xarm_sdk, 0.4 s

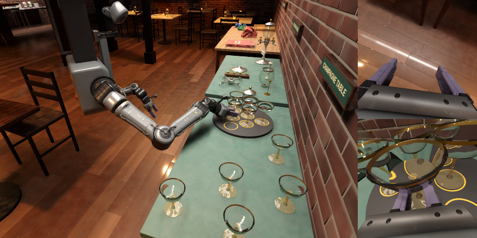R 729 -405 787, 89 -20 -41, -22 -97 0, 31. L 468 255 530, 42 -25 -87, -54 -84 -2, 94. Base. Camera -103 -1234 1450, 40 75 -53, 88 -48 -1
right.set_servo_cartesian([729.1, -404.5, 787.2, -179.9, -65.6, -13.0])
right.set_gripper_position(281)
left.set_servo_cartesian([468.3, 254.5, 530.4, -178.4, -29.3, -33.5])
left.set_gripper_position(850)
base.move(0.0, 0.0, 0.0)

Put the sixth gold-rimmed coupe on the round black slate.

right.set_servo_cartesian([726.9, -403.7, 788.1, -179.8, -65.7, -13.0])
right.set_gripper_position(376)
left.set_servo_cartesian([468.1, 254.7, 530.6, -178.4, -29.3, -33.5])
base.move(-0.1, -0.1, 0.0)
